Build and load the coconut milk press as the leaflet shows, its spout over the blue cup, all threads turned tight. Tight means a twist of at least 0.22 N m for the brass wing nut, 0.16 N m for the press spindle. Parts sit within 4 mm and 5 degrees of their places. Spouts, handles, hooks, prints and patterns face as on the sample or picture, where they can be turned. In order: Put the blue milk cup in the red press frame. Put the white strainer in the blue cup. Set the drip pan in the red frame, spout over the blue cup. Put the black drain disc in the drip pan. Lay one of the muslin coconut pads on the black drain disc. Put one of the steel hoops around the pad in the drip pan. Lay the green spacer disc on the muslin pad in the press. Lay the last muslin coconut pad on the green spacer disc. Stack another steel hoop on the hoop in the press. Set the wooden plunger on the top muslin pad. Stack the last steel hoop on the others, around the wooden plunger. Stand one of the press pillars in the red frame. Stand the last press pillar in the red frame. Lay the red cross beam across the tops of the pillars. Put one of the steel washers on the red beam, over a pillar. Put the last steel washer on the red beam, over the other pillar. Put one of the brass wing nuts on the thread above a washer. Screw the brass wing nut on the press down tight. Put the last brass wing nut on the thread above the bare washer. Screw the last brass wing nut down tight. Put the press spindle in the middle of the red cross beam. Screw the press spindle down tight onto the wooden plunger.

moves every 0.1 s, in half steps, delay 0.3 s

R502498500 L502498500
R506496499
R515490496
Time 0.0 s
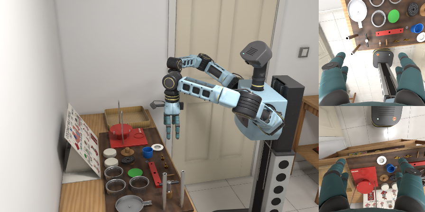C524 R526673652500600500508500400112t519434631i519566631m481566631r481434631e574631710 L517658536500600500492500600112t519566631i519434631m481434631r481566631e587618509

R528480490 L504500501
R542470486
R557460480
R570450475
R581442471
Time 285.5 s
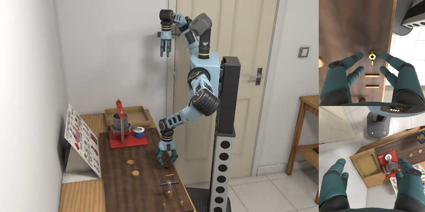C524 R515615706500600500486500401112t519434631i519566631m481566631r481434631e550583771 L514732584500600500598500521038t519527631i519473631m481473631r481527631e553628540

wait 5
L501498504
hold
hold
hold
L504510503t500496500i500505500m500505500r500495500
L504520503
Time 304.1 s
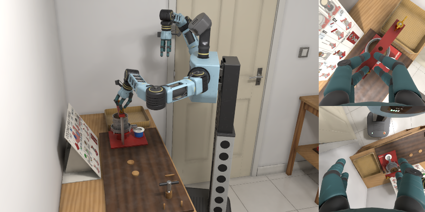C524 R515615707500600500486500401112t519434631i519566631m481566631r481434631e550583771 L451680649468591526564500577006t519511631i519489631m481486632r481514632e502634565

L491502448m500499501
L473502450
L462502456m500495503
L459500472m500493503
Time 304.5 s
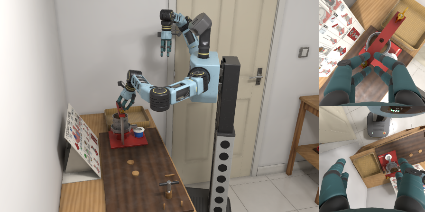C524 R516615707500600500486500401112t519434631i519566631m481566631r481434631e550583771 L453680642468591526564500577006t519511631i519489631m481493629r481512632e506634560

L468498485m500493503
L482498496m500497500
Lm500500499r500498499
Lm500501499r500496499
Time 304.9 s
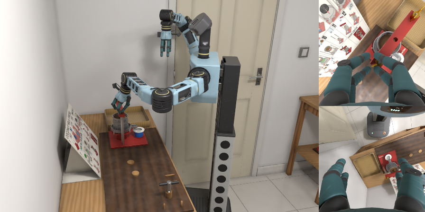C524 R515615706500600500486500401112t519434631i519566631m481566631r481434631e550583771 L447680636469591527564499577006t519511631i519489631m481488632r481514632e507634559

Lr500496498
Lr500495498
Lr500495498
L500496502t500508500i500492500m500492500r500504499
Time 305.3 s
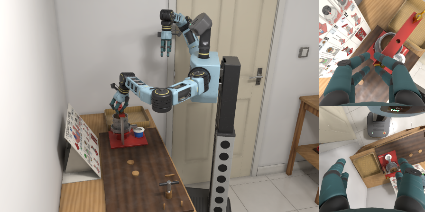C524 R515615706500600500486500401112t519434631i519566631m481566631r481434631e550583771 L446680636469591526564500577006t519511631i519489631m481488631r481514632e507634559

L499488504t500510500i500490500m500491500r500507499
L499480506498494500500r500509499
L503478510497474495500r500509500
L506482513493450489500r500508500
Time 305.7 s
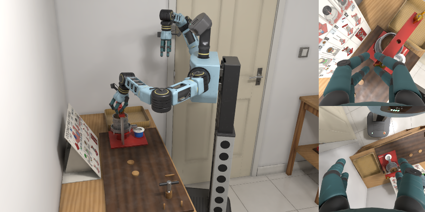C524 R515615706500600500486500401112t519434631i519566631m481566631r481434631e550583771 L445680635469591526564500577016t519517631i519484631m481483631r481515630e507634559

L512490516491426481500r500504501
L514498516491410475500r500500501e449484560
L514500514494400471500
L514500512498398471500
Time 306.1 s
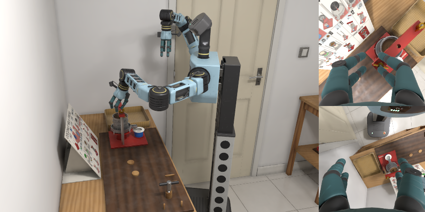C524 R515615707500600500486500401112t519434631i519566631m481566631r481434631e550583771 L446677637471595512535499594026t519521631i519479631m481479631r481523630e502632564

L515502510502398472500r500499500
L515502510506398473500
L513504510510402473500
L511504508511414477500
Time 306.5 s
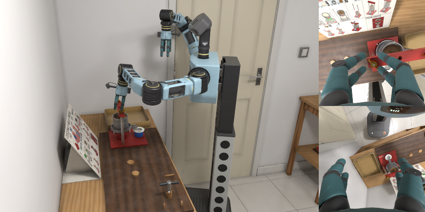C524 R515615707500600500486500401112t519434631i519566631m481566631r481434631e550583771 L448677639484599498480499598026t519521631i519479631m481479631r481522631e495631574

L509502505508446487500
L506500503505476495500
hold
L502498500
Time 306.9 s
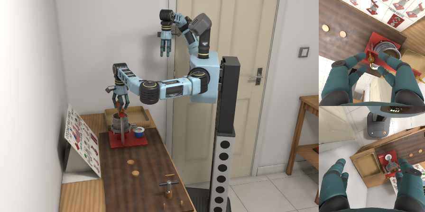C524 R515615707500600500486500401112t519434631i519566631m481566631r481434631e550583771 L450678640499600499433500575026t519521631i519479631m481479631r481522631e493632578

hold
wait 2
L504508499t500494500i500505500m500505500r500495500
L504516499
L505522497t500494500i500505500m500505500
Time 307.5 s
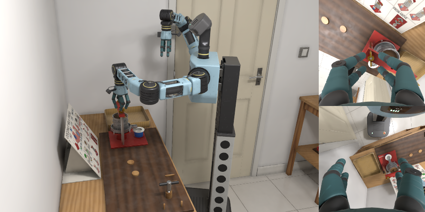C524 R515615707500600500486500401112t519434631i519566631m481566631r481434631e550583771 L450678641500600500432500573026t519521631i519479631m481479631r481522631e493632578

L505522497t500494500i500505500m500505500r500495500
L504516499t500494500i500505500m500505500r500495500
L504510499t500494500i500505500m500505500r500495500
Lt500494500i500505500m500505500r500495500
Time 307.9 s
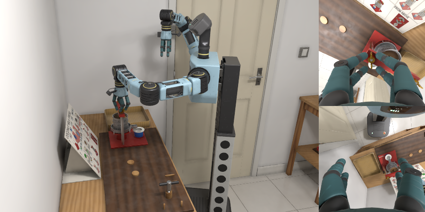C524 R515615707500600500486500401112t519434631i519566631m481566631r481434631e550583771 L451682640500600500432500573012t519513631i519485631m481485631r481516631e494634577

L502502500t500494500i500505500m500505500r500495500
Lt500499500i500505500m500505500r500495500
Lt500500499i500505500m500505500r500495500
Li500500499m500501500r500495500
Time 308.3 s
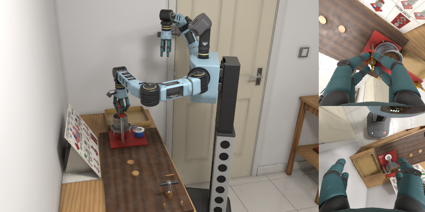C524 R515615707500600500486500401112t519434631i519566631m481566631r481434631e550583771 L451683640500600500432500573002t519508632i519490631m481490631r481511631e494634577

L502500498500506500500t500492497i500508496m500508496r500492496
L502500500500540500500t500482491i500522487m500521487r500478487
L502500500500580500500t500475485i500534477m500533477r500467476
L504498499500608500500t500475485i500536474m500534475r500465474
L504498499500618500500
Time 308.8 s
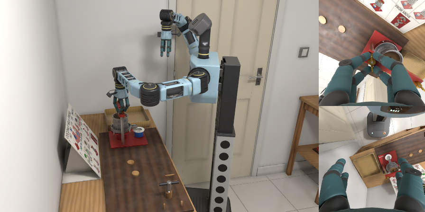C524 R515615707500600500486500401112t519434631i519566631m481566631r481434631e550583771 L451683640500600500437500578000t519506631i519491631m481493631r481508631e494634577

L502498498500622500500i500536474
L502498498500622500500
L502498498500620500500e500494500
L502498498502618500500
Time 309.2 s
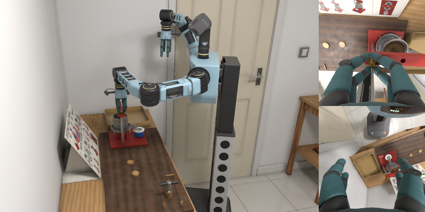C524 R515615707500600500486500401112t519434631i519566631m481566631r481434631e550583771 L451683640500600500493500600000t519505630i519492631m481494630r481507631e494634577

L502498498502610500500
L502498498500600500500
L502498498500586500500
L502498498500574500500
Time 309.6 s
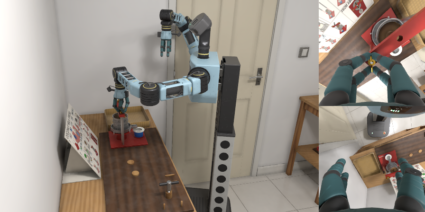C524 R515615707500600500486500401112t519434631i519566631m481566631r481434631e550583771 L451683640500600500562500578000t519505630i519491631m481494630r481508631e494634577

L502498498500560500500
L502498498500550500500
L502498498500542500500
L502498498500536500500
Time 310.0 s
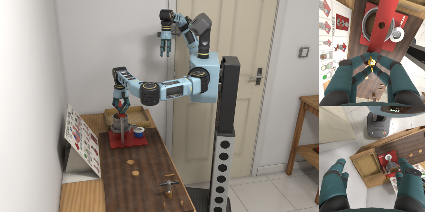C524 R515615707500600500486500401112t519434631i519566631m481566631r481434631e550583771 L451683640500600500593500537000t519505630i519491631m481494630r481508631e494634577

L502498498500530500500t499478486r500465473
L502498498500526500500
L502498498500518500500
hold
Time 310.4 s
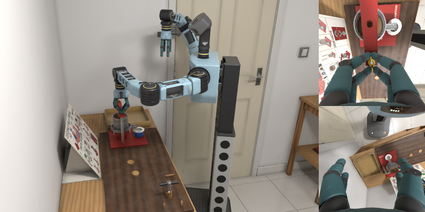C524 R515615707500600500486500401112t519434631i519566631m481566631r481434631e550583771 L451683640500600500599500510000t519504630i519491631m481495630r481508631e494634577

hold
hold
Lt500483491i500529482m500525484r500471482
Lt500494497i500511495m500509495r500489495
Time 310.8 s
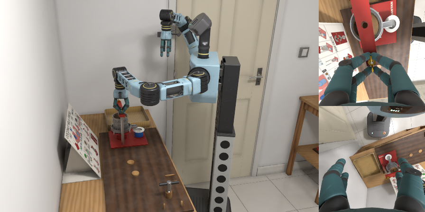C524 R515615707500600500486500401112t519434631i519566631m481566631r481434631e550583771 L451683640500600500600500504000t519504630i519491631m481495630r481509631e494634577

Lt500501500i500499500m500499500r500501500
Lt500503500i500497500m500497500r500503500
Lt500505500i500496500m500495500r500505500
Lt500519500i500484499m500482500r500516499
Lt500521500i500479499m500480500r500520499
Li500486500r500513500
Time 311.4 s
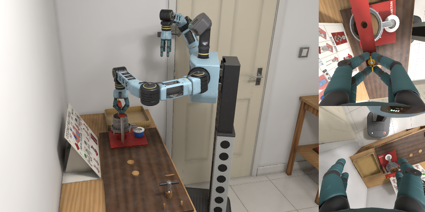C524 R515615707500600500486500401112t519434631i519566631m481566631r481434631e550583771 L451683640500600500600500503004t519507630i519487631m481492630r481512631e494634577

Lt500507500i500495500m500491500
hold
L502496500
L502476500r500499500
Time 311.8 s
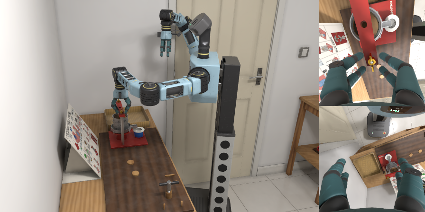C524 R515615707500600500486500401112t519434631i519566631m481566631r481434631e550583771 L451683640500600500600500503040t519527630i519471631m481475631r481528631e494634577

L504452499
L507430491500496500500
L515424480500490500500
L526444457500480500500
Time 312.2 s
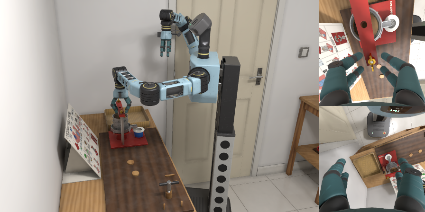C524 R515615707500600500486500401112t519434631i519566631m481566631r481434631e550583771 L451681640500600500600500502039t519527631i519472631m481473631r481528631e494632577

L539474437500472500500
L553508410500462500500
L565534392500452498500
L573550381498446498500
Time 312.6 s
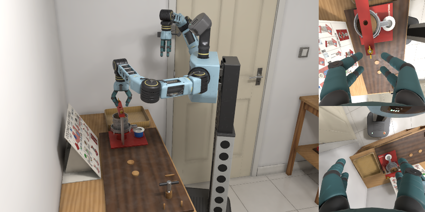C524 R515615707500600500486500401112t519434631i519566631m481566631r481434631e550583771 L454670635500600501599500511039t519527631i519472631m481473631r481528631e497629571

L576556375498444498500
L578556375498444498500
L578556375500444498500
L578556375498444498500
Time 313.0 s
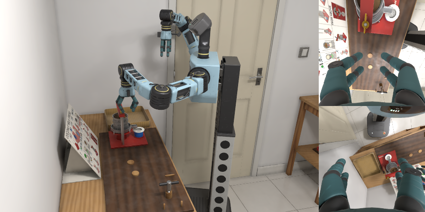C524 R515615706500600500486500401112t519434631i519566631m481566631r481434631e550583771 L464676616499600501592500539039t519527631i519472631m481473631r481528631e514632554

L578556375498442498500
L577556377498444500500e637484470
L575554377498444500500e633486486
L575554377500444500500e627484499
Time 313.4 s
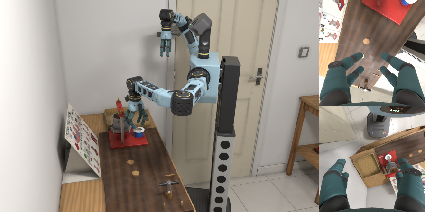C524 R515615706500600500486500401112t519434631i519566631m481566631r481434631e550583771 L478686593500600501573500568039t519527631i519472631m481473631r481528631e539630542

L575554377500444498500
L577554377498444498500
L575554377498444500500
L575554377498444500500e570486520
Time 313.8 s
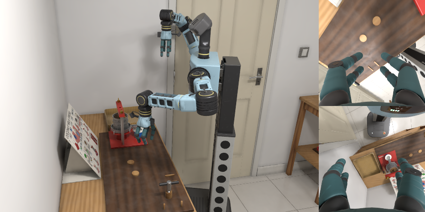C524 R515615706500600500486500401112t519434631i519566631m481566631r481434631e550583771 L491696570500600501544500590039t519527631i519472631m481473631r481528631e563627540

L575554379498444500500e558494518
L572550387498448500500
L565546398498454500500
L550534418498464500500
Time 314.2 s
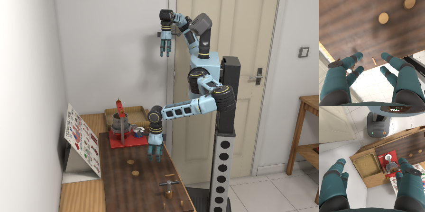C524 R515615706500600500486500401112t519434631i519566631m481566631r481434631e550583771 L504707547500600501510499599039t519527631i519472631m481473631r481528631e576624544

L536524442498474500500
L520512468498486500500
L510504489498494500500
hold
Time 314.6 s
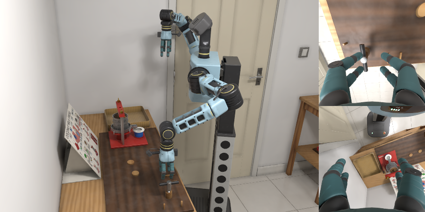C524 R515615706500600500486500401112t519434631i519566631m481566631r481434631e550583771 L514715529500600501483499599039t519527631i519472631m481473631r481528631e580624545

hold
hold
hold
hold
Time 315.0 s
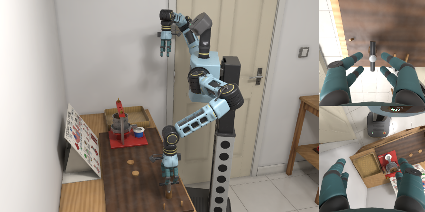C524 R515615706500600500486500401112t519434631i519566631m481566631r481434631e550583771 L516716527500600500479500598039t519527631i519472631m481473631r481528631e580624545

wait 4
L499498504
hold
hold
hold
L503510505t500496500i500505500m500504500r500495500
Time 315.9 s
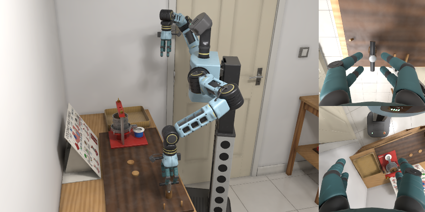C524 R515615706500600500486500401112t519434631i519566631m481566631r481434631e550583771 L516716527500600500479500598039t519527631i519472631m481473631r481528631e580624545

L503520506500498500500
L503530505t500496500i500505500r500495500e489512494
L502530502t500496500i500505500m500504500r500495500e489510494
L502524502t500496500i500505500m500504500r500495500e492508497
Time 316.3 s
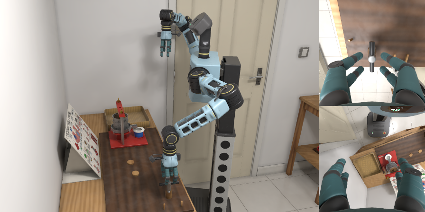C524 R515615706500600500486500401112t519434631i519566631m481566631r481434631e550583771 L516718527500600500478500598032t519524631i519476631m481476631r481524631e579624545

L502516502t500496500i500505500m500504500r500495500e492508497
L502508502t500496500i500505500m500504500r500495500
Lt500496500i500505500m500504500r500495500
Lt500496500i500505500m500504500r500495500
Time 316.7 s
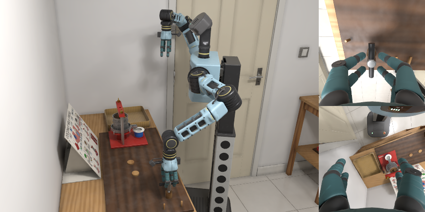C524 R515615706500600500486500401112t519434631i519566631m481566631r481434631e550583771 L516723527500600500478500598022t519520631i519481631m481480631r481519631e578626544

Lt500496500i500505500m500504500r500495500
Lt500496500i500505500m500504500r500495500
Lt500496501i500505500m500504501r500495500
Lt500501501i500500499m500504501r500499500
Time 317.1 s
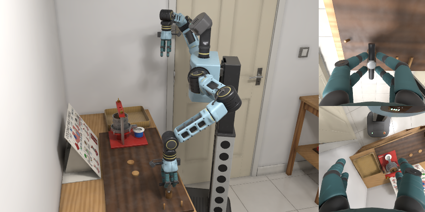C524 R515615706500600500486500401112t519434631i519566631m481566631r481434631e550582771 L516723527500600500478500598014t519515631i519486631m481483631r481514631e577626544

Lt500495498i500509496m500507497r500492496
Lt500489494i500518491m500516492r500483491
Lt500484492i500525487m500522488r500475487
Li500524488r500477488
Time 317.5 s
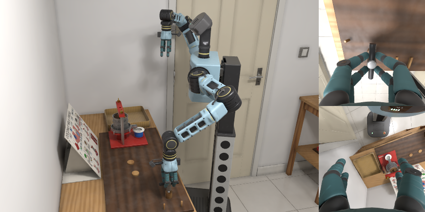C524 R515615706500600500486500401112t519434631i519566631m481566631r481434631e550582771 L516723527500600500478500598011t519514632i519487631m481486632r481513632e578626544

Lt500487494
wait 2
L502476502
L502452502
L501418504
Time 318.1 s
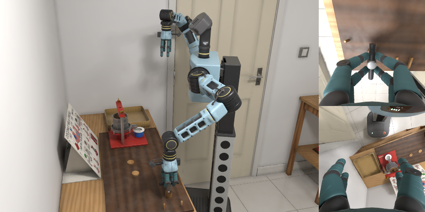C524 R515615706500600500486500401112t519434631i519566631m481566631r481434631e550583771 L516723527500600500478500598008t519512630i519488631m481487630r481511630e577626544

L499398510e534484517
L491394525
L480404544
L462422573
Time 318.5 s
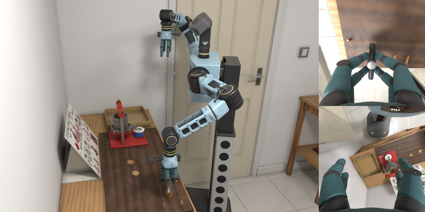C524 R515615706500600500486500401112t519434631i519566631m481566631r481434631e550583771 L516713528500600500478500598008t519512630i519488631m481487630r481511630e582623546

L448436598e477498491
L440444615e462508483
L437448623e449514477
L436448626
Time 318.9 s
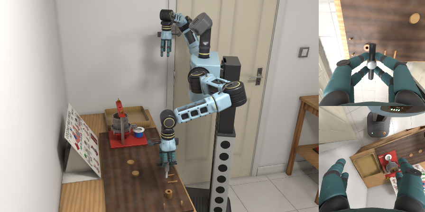C524 R515615706500600500486500401112t519434631i519566631m481566631r481434631e550583771 L511697537500600500478500598008t519512630i519488631m481487630r481511630e583621547

L436448626
L436448625
L436448625
L436448625
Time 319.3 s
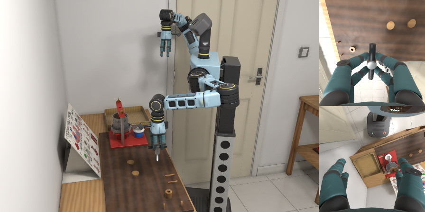C524 R515615706500600500486500401112t519434631i519566631m481566631r481434631e550583771 L500688558500600499478501598008t519512630i519488631m481487630r481511630e571623542

L436448625
L436448625
L438448625
L438448625e350518548
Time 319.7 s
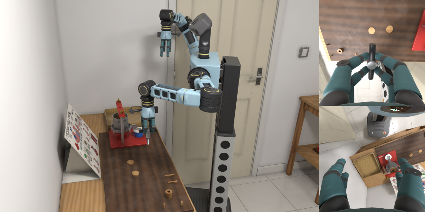C524 R515615706500600500486500401112t519434631i519566631m481566631r481434631e550583771 L488679581501600499478501598008t519512630i519488631m481487630r481511630e549627540

L438448625e356508563
L438448625e364498578
L438448625e375490590
L438448625e394470598
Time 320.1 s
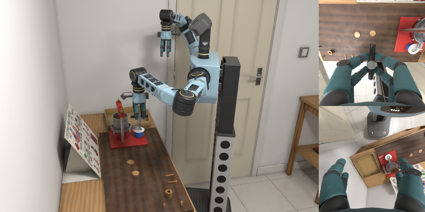C524 R515615706500600500486500401112t519434631i519566631m481566631r481434631e550583771 L476670603501600500478500598008t519512630i519488631m481487630r481511630e521631548

L438452625e409448603
L437460623e425440607
L437472621e439444609
L443500609e449468604
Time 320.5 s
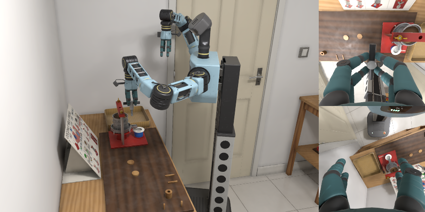C524 R515615706500600500486500401112t519434631i519566631m481566631r481434631e550583771 L465661625501600500478501598008t519512630i519488631m481487630r481511630e501626566

L453528592
L467544566i500523489m500522489
L478544541
L489530519
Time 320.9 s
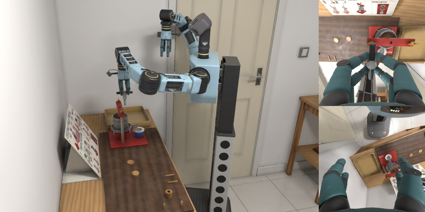C524 R515615707500600500486500401112t519434631i519566631m481566631r481434631e550583771 L454657647501600499478501598008t519512630i519488631m481487630r481511630e491620585

hold
L500504498
hold
L502498498500500502500
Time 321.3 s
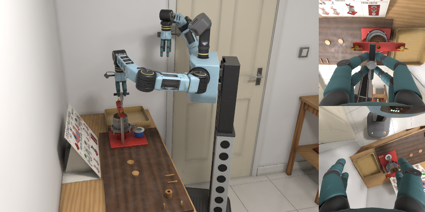C524 R515615707500600500486500401112t519434631i519566631m481566631r481434631e550583771 L450664655501600500478501598008t519512630i519488631m481487630r481511630e489622590

hold
hold
hold
hold
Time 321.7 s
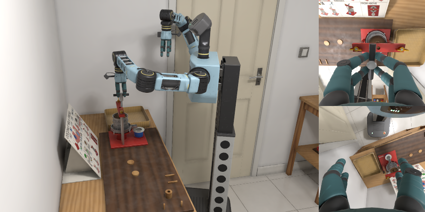C524 R515615707500600500486500401112t519434631i519566631m481566631r481434631e550583771 L450665654500600500478500598008t519512630i519488631m481487630r481511630e489622590

hold
hold
hold
hold
L503498496
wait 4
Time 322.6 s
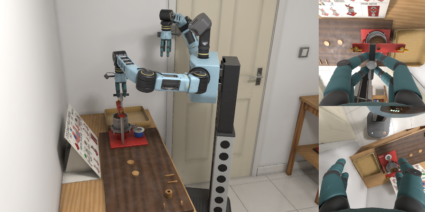C524 R515615707500600500486500401112t519434631i519566631m481566631r481434631e550583771 L450665654500600500478500598008t519512630i519488631m481487630r481511630e489622590

L502500502
L499502506
L496504514500498500500
L491506519500496500500
L491508523500496500500
L489508521500496500500
